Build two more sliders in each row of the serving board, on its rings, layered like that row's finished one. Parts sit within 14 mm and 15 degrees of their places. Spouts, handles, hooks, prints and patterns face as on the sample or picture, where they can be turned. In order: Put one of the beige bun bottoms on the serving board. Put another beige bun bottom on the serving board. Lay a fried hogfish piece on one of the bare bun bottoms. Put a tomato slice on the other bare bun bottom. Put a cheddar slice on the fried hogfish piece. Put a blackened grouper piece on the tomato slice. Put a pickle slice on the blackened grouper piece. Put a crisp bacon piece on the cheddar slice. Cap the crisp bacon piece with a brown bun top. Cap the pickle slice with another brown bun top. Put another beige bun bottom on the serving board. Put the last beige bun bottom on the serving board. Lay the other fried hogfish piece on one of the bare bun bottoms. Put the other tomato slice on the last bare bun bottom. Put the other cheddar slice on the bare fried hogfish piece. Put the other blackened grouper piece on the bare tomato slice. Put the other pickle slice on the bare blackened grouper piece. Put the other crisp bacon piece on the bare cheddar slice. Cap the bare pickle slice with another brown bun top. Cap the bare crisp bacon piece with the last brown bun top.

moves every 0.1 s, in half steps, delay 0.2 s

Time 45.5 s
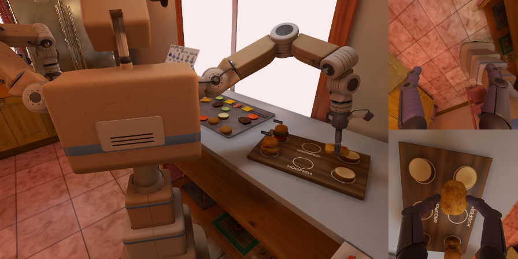C529 R624618406513599491444500417049t500467646i500533646e581534451 L344591492500600500599500512126t500575646i500426647e325512441

R508534467499508498500e518552478
R503522483
hold
hold
hold
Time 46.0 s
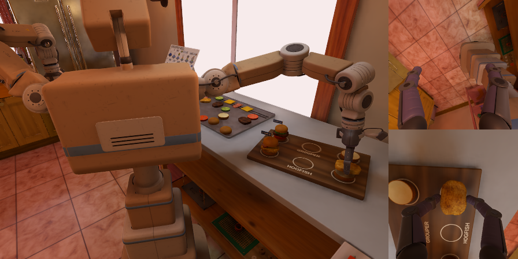C529 R627626397513599489438500421049t500467646i500533646e585545445 L344591492500600500599500512126t500575646i500426647e325512441

hold
R497496499
R496496500
R496496500
hold
hold
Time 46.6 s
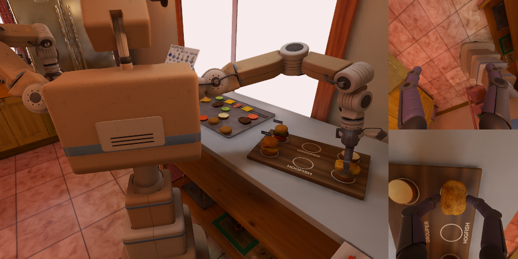C529 R626625398513598489439500421049t500467646i500533646e585544445 L344591492500600500599500512126t500575646i500426647e325512441

R499508498
R496518497
R496518497
R499512498
hold
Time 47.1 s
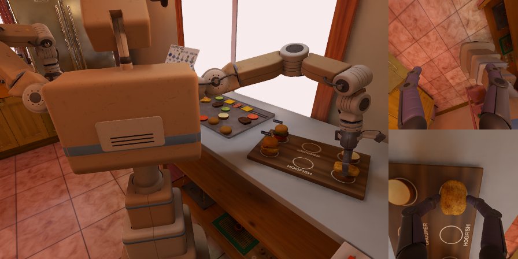C529 R626629398513599489438500421049t500467646i500533646e585545445 L344591492500600500599500512126t500575646i500426647e325512441

hold
hold
Rt500502500i500497500
Rt500501500i500499500
R498494496t500498500i500502500
R499492498t500496500i500504500
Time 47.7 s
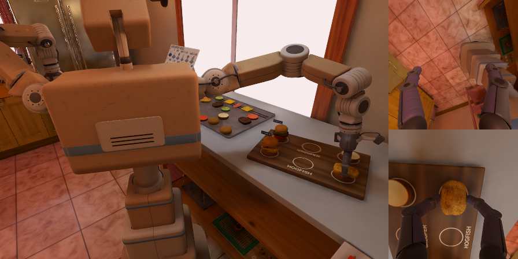C529 R626629398513598489438500421050t500467646i500533646e586546445 L344591492500600500599500512126t500575646i500426647e325512441

R497478499t500489500i500510500
R496462504t500490500i500510500
R489444523501496497500i500507500
R482436545501494497500i500502500
R473444567499490498500
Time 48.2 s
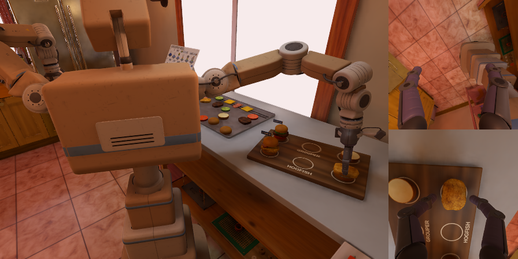C529 R626622400514598489439500420071t500456646i500543647e584541448 L344591492500600500599500512126t500575646i500426647e325512441

R465458587497486499500
R461468597499484498500
R463472596499484498500
R462472595499484498500
R462470595499486498500
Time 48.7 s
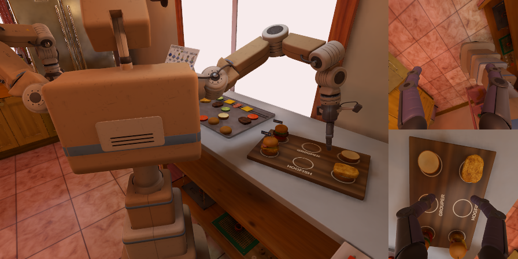C529 R617611423519598490450500414071t500456646i500543647e572530470 L344591492500600500599500512126t500575646i500426647e325511441

R462470595499486498500
R462470595499484498500
R464472594499484498500
R465476596501486497500
R464482594501486497500
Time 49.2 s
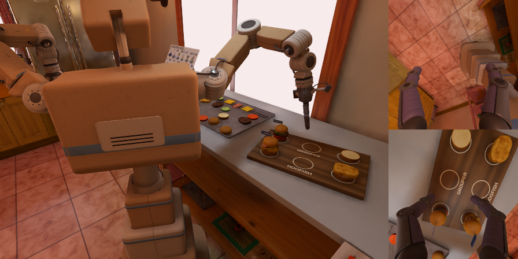C529 R606604452523597491464500407071t500456646i500543647e551527490 L344591492500600500599500512126t500575646i500426647e325511441

R463488596501484497500
R462492599499484498500
R462496599499484498500
R463504596501484497500
R463512596501484497500
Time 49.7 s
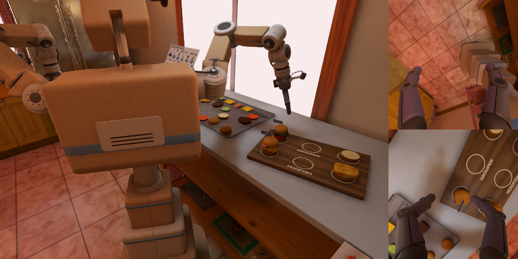C529 R597602477527596493476499403071t500456646i500543647e530529501 L344591492500600500599500512126t500575646i500426647e325511441

R466524593500484496500
R467536592500484496500
R467540588503486496500
R467540588503486496500
R467542588501486497500e463530507
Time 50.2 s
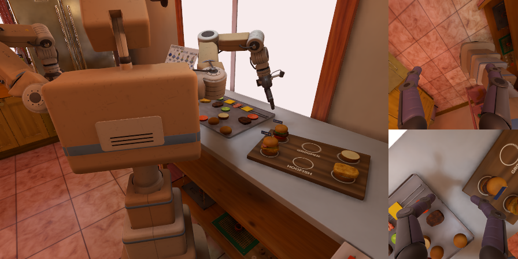C529 R588610503531595497490500400071t500456646i500543647e514538506 L344591492500600500599500512126t500575646i500426647e325511440

R468544585501486497500e471530505
R470546579503486496500e476534505
R475546571503488496500
R482542549502490499500
R489534528502494499500
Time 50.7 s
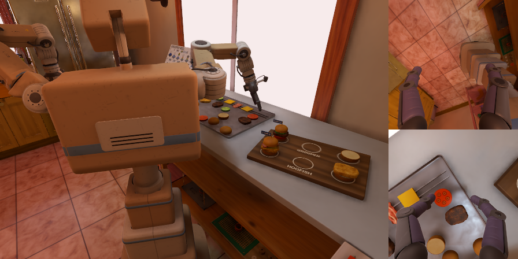C529 R579624527534594501504500400071t500456646i500543647e506547508 L343591492500600500599500512126t500575646i500426647e325511440

R496518511
hold
hold
hold
hold
hold
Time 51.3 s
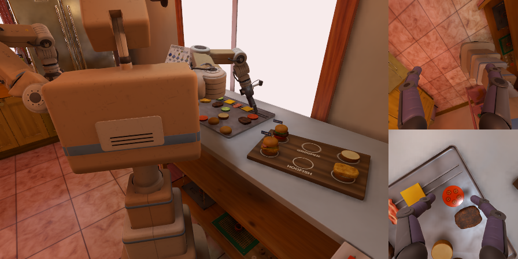C529 R578628530534594502505500400071t500456646i500543647e505551508 L344591492500600500599500512126t500575646i500426647e325512440

R503498496
hold
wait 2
R501514497
R499532498
R499540498
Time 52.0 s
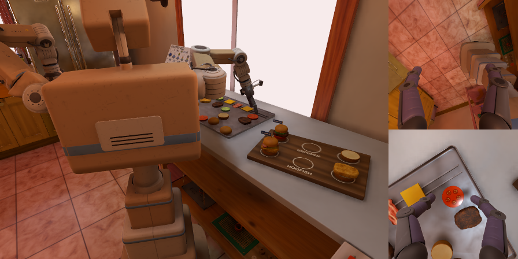C529 R578629530534594502505500400071t500456646i500543647e506551508 L343591492500600500599500512126t500575646i500426647e325511440

R501536497
R501526497
R501518497
R501508497
hold
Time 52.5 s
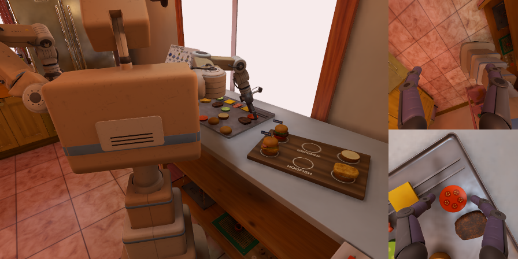C529 R578638530534594502505500400071t500456646i500543647e506557509 L344591492500600500599500512126t500575646i500426647e325512440

hold
Rt500505500i500495500
hold
Rt500505500i500495500
Rt500505500i500495500
Rt500505500i500495500
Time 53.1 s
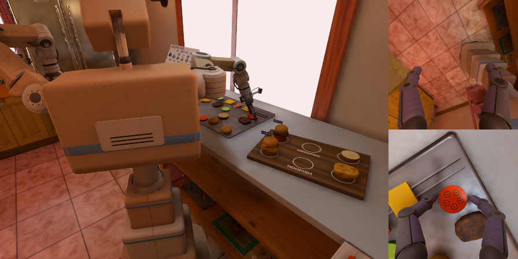C529 R578638530534594502505500400063t500461646i500540646e506557509 L343591492500600500599500512126t500575646i500426647e325512440

Rt500505500i500495500
Rt500505500i500495500
Rt500505500i500495500
Rt500503500
Rt500503499i500493499
R501492497t500504499i500492499
R501478497
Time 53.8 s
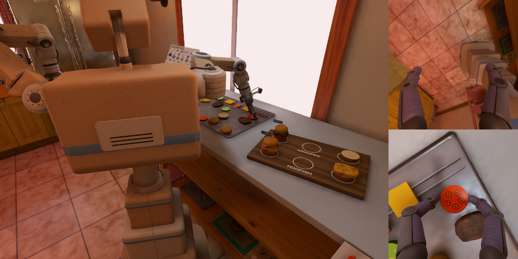C529 R578638530534594502505500400055t500466646i500537646e506557509 L343591492500600500599500512126t500575646i500426647e325512440

R503456496
R505434493
R515428472
R533434446
R547446423
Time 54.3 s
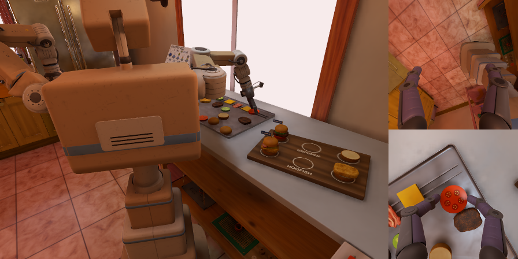C529 R580626527535594502505501400053t500466646i500535646e506550508 L343591492500600500599500512126t500575646i500426647e325511440

R555460413e543470497
R557470412
R559472406
R559470406
R557470407
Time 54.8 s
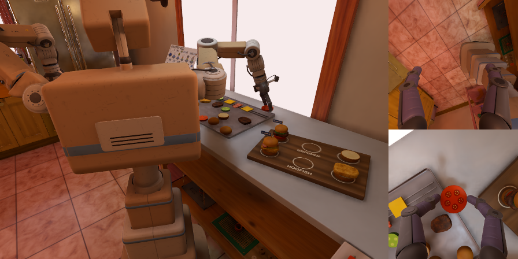C529 R594616505534594503505501400052t500466646i500535646e518542507 L344591492500600500599500512126t500575646i500426647e325512440

R557474407
R557476407e574462470
R557482407t500505500e576456460
R556490405
R557500407
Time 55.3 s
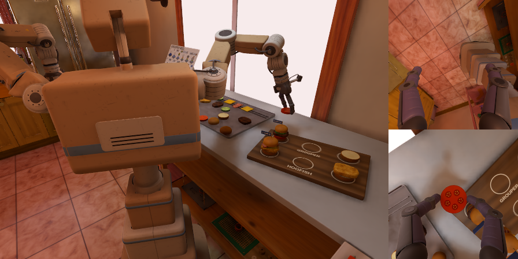C529 R611609478534594502505501400051t500467646i500535646e539533500 L344591492500600500599500512126t500575646i500426647e325512440

R557508407500502500500
R559514406
R558514409
R555514408
R555516408
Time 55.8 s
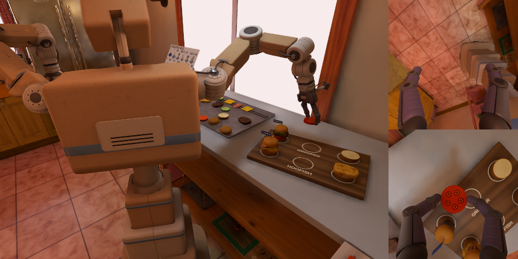C529 R627613453533594502505501400051t500468646i500535646e562534485 L344591492500600500599500512126t500575646i500426647e325512441

R555516408
R555516408
R551520414
R547526423499502498500
R532528444
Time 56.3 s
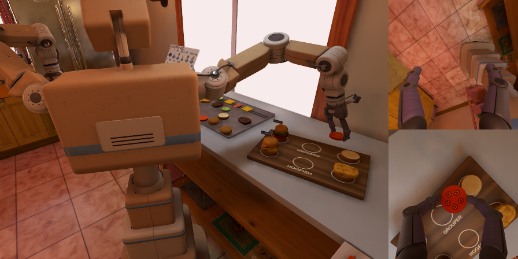C529 R642619429533594502504501400051t500468646i500535646e579540463 L344591492500600500599500512126t500575646i500426647e325512441

R519528466
R509520482
R503508492
hold
hold
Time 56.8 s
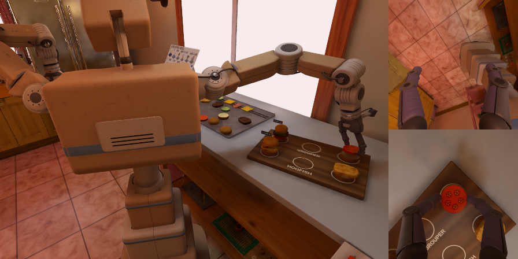C529 R646625423534594501504500400050t500468646i500535646e584546454 L344591492500600500599500512126t500575646i500426647e325512441

hold
hold
R497496499
hold
R496496497
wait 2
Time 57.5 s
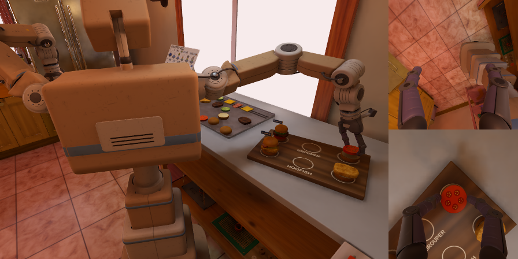C529 R646625423534594501504500400050t500468646i500535646e584546455 L344591492500600500599500512126t500575646i500426647e325512441

hold
R499508498
R499520498
R498518496
R496510497
R497504499
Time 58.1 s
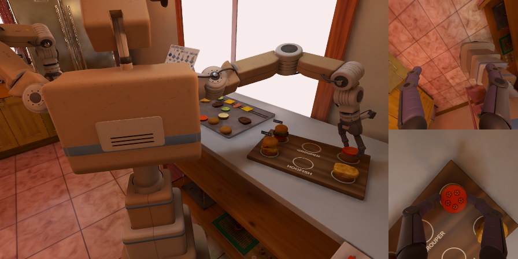C529 R646628423534594501504500400050t500468646i500535646e584547454 L344591492500600500599500512126t500575646i500426647e325512441

hold
hold
hold
Rt500502499i500497500
R498496496t500499500i500499500
R498494496t500498500i500502500
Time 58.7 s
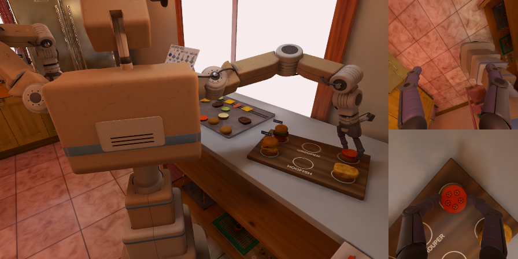C529 R646629423534594501504500400051t500468646i500535646e584547455 L344591492500600500599500512126t500575646i500426647e325512441

R497490499t500496500i500504500
R496478502501498497500t500489500i500510500
R495464507500496500500t500490500
R483456529500486500500t500494500i500504500
R470458548500476500500
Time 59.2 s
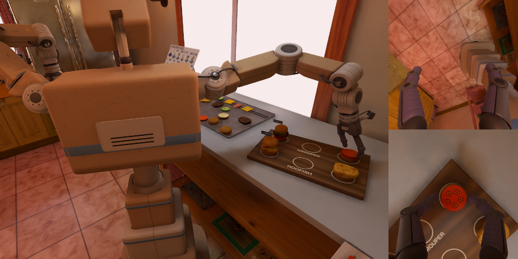C529 R645624424534594502506500400070t500457646i500544646e583546456 L344591492500600500599500512126t500575646i500426647e325512441

R461472566500468500500e477468543
R457486575500464500500e472462543
R458492577501464502500e469466542
R457494575501464502500e470468535
R456496578501462502500e468468534
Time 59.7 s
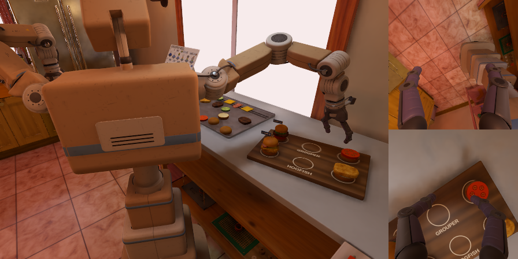C529 R636619442533594511533500406070t500457646i500543646e576537467 L344591492500600500599500512126t500575646i500426647e325511441

R458494577500464500500e469478536
R457494575500464500500e469488537
R457494575501464502500e470490535
R458496577501462502500e469482527
R458496577501462502500e467476523
